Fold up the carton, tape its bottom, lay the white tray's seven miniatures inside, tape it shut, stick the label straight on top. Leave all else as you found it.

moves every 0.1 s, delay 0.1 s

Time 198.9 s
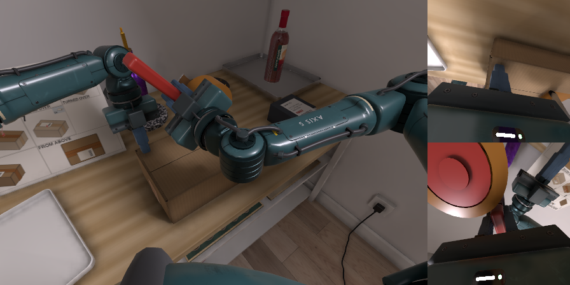C544 R475554344443499582437565457022e578548322 L457597343513598482582500557000e409541290 E485544

R475518483507499489500e464505507
R475519483507500490500e462505506
R475519484506500490500
R476520484506500490500
R476520484506500490500
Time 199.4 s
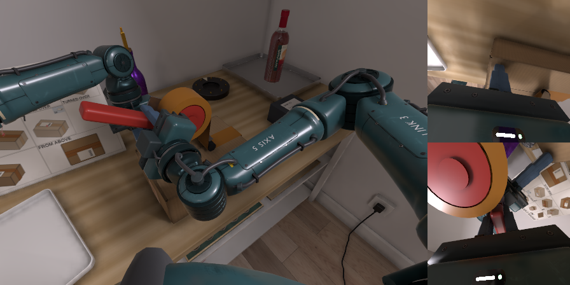C544 R462563334442499582455584469022e558550326 L457597343513598482582500557000e409541290 E485544

R477521484506499490500
R477521485506499491500e466507495
R477521485506500491500e465508493
R476519484505500492500e467508492
R476516483503500494500e468509490
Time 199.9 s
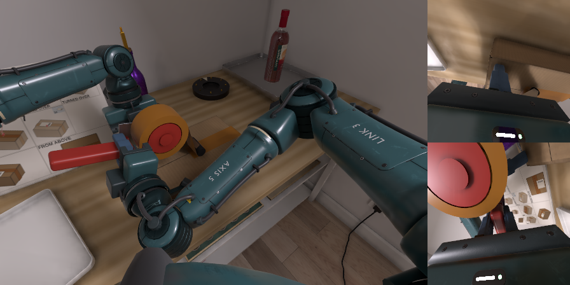C544 R450573326442499582474595483022e538553324 L457597343513598482582500557000e409541290 E485544

R475511482502500496500e471511489
R473509481501499498500e470509487
R474508482501499498500
R474509482501500498500
R475508483501500498500
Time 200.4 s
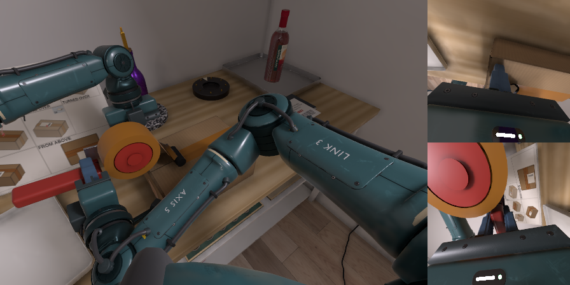C544 R435580315442500582488599492022e521557318 L457597343513598482582500557000e409541290 E485544

R478508485501500498500e483519484
R487505491e493517490
R495502497499499501500
hold
hold
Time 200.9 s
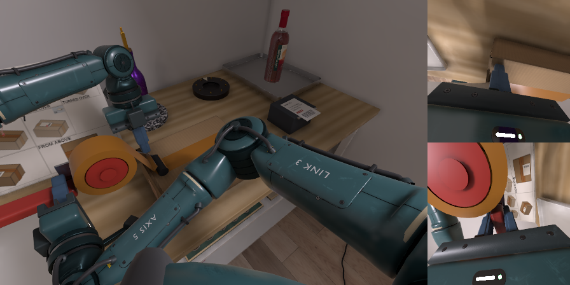C544 R426583309442500582493600495022e512563311 L457597343513598482582500557000e409541290 E485544

R495500498e499509496
R490500494e497517491
R488500492e495519488
R488500491e496519488
R490502493e496516489
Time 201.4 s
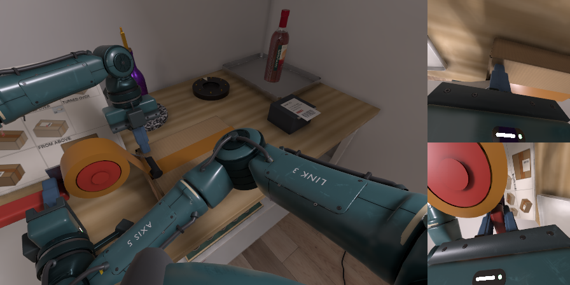C544 R423583306442500582493600495022e511568308 L457597343513598482582500557000e409541290 E485544

R491504494e496513490
R494507497e498512491
R497510498e500511493
R501511501
R504510504
